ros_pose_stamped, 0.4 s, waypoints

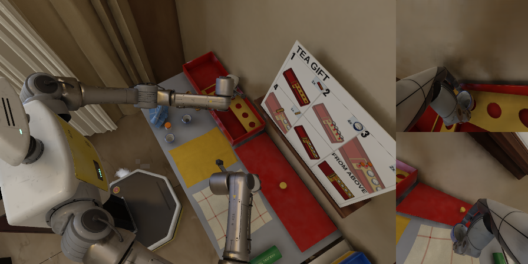R 580 -290 133, 0 0 -100, 94 -33 0, 27, tips 14 20 134, 16 76 136, 7 49 68, -11 46 60. L 787 144 79, -1 0 -100, -76 -65 0, 27, tips 13 -19 134, 17 -77 135, 7 -49 68, -11 -47 60. Base. Camera 364 -401 1169, 14 37 -92, 88 -48 -6
right_pose: {position: {x: 0.5799, y: -0.2900, z: 0.1328}, orientation: {x: -0.816, y: -0.578, z: 0.002, w: 0.000}}
right_gripper: {position: 0.0268}
right_thumb: {thumb_x: 0.0135, thumb_y: 0.0195, thumb_z: 0.1337}
right_index: {index_x: 0.0161, index_y: 0.0762, index_z: 0.1355}
right_middle: {middle_x: 0.0068, middle_y: 0.0488, middle_z: 0.0676}
right_ring: {ring_x: -0.0109, ring_y: 0.0464, ring_z: 0.0600}
left_pose: {position: {x: 0.7870, y: 0.1436, z: 0.0789}, orientation: {x: 0.908, y: -0.419, z: -0.004, w: 0.001}}
left_gripper: {position: 0.0275}
left_thumb: {thumb_x: 0.0135, thumb_y: -0.0194, thumb_z: 0.1338}
left_index: {index_x: 0.0166, index_y: -0.0769, index_z: 0.1351}
left_middle: {middle_x: 0.0066, middle_y: -0.0491, middle_z: 0.0679}
left_ring: {ring_x: -0.0108, ring_y: -0.0470, ring_z: 0.0602}
base: {forward: 0.0000, left: 0.0000, turn_left: 0.000}

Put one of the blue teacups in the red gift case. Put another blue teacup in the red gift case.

right_pose: {position: {x: 0.5802, y: -0.2883, z: 0.1323}, orientation: {x: -0.818, y: -0.575, z: 0.002, w: -0.004}}
right_gripper: {position: 0.0115}
right_thumb: {thumb_x: 0.0115, thumb_y: 0.0346, thumb_z: 0.1309}
right_index: {index_x: 0.0182, index_y: 0.0619, index_z: 0.1315}
right_middle: {middle_x: 0.0068, middle_y: 0.0480, middle_z: 0.0683}
right_ring: {ring_x: -0.0109, ring_y: 0.0463, ring_z: 0.0600}
left_pose: {position: {x: 0.7865, y: 0.1436, z: 0.0765}, orientation: {x: 0.908, y: -0.419, z: -0.001, w: 0.000}}
left_gripper: {position: 0.0124}
left_thumb: {thumb_x: 0.0134, thumb_y: -0.0342, thumb_z: 0.1310}
left_index: {index_x: 0.0186, index_y: -0.0640, index_z: 0.1326}
left_middle: {middle_x: 0.0066, middle_y: -0.0492, middle_z: 0.0680}
base: {forward: 0.0000, left: -0.0002, turn_left: 0.001}
